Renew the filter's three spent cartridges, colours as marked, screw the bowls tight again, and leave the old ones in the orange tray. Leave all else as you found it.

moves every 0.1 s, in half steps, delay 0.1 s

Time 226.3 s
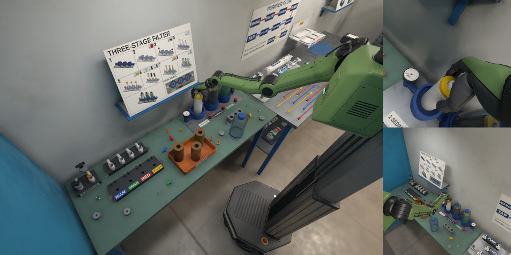C550 R525713493500600500417500556056t516511624i524582625m506583625r489543555e609650447

R502446500t499491500i499508500m500507500r500499506
R506428496500502500500t499494500r500500507
R515428489t499499500i500501500m500501500r501499505
R542444473r501499504
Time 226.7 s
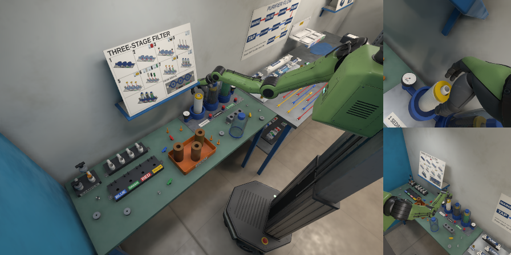C550 R526702493500600500417500557073t515502625i523590625m506590625r489542562e612653445

R569468457
R588484443r500500502
R594492439
R598496437
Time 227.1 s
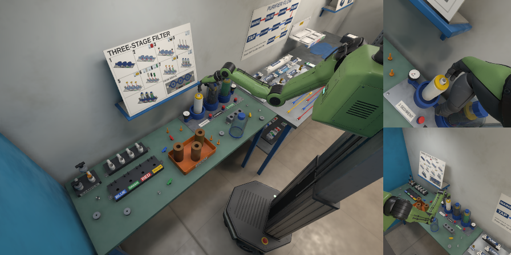C550 R540695483500600500418500557073t515503625i524591625m506591625r490541566e628665438

R596498437
R595498435500498500500
R595498435
R597496435500498498500
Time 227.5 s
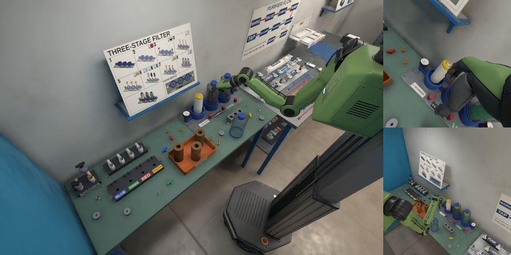C550 R561694470499600501417499556073t515503625i524591625m506591625r490541566e647672429

R598496437498496498500
R594498437
R590498439500496498500
R577496450500496498500
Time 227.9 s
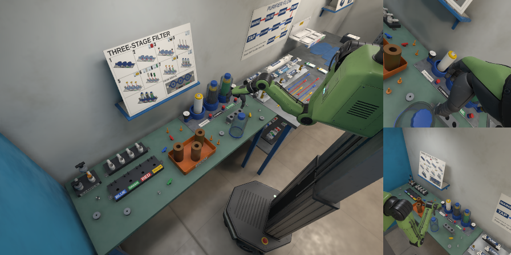C550 R581693457499600500416500554073t515503625i524591625m506591625r490541566e667674418

R557498462
R529500480
R508500493500500500500
hold
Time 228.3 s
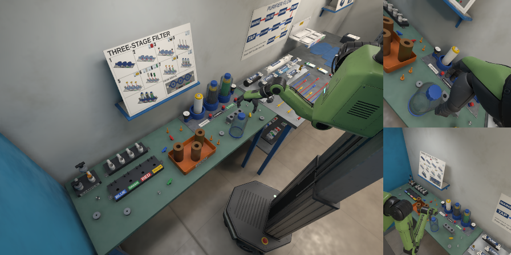C550 R591692451500600500415500553073t515503625i524591625m506591625r490541566e675672414

hold
hold
R500500498t500499500i499503500m499495499
Rt500494500i497508500m499478491
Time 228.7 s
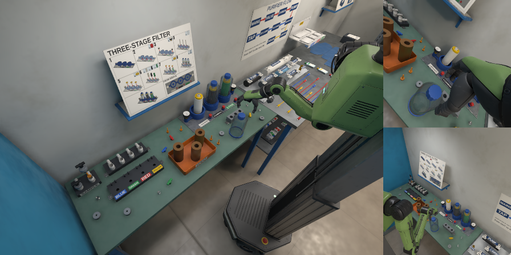C550 R591692451500600500415500553073t515503625i524591625m506591625r490541566e675672414

Rt500489499i494512499m499458470
Rt500488498i493511498m500461456
Rt500491499m501479465
hold
